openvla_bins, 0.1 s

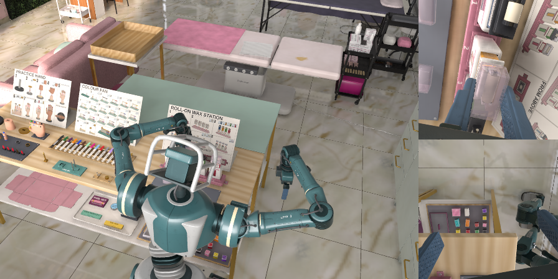R 336 216 1692, -2 78 63, -9 62 -78, 110. L -127 50 1979, 8 69 72, 31 -71 64, 30. Base. Camera 1466, 4 -77 -63

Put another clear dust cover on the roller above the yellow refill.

128 128 128 128 128 128 255 129 128 129 127 128 128 46 128 128 128
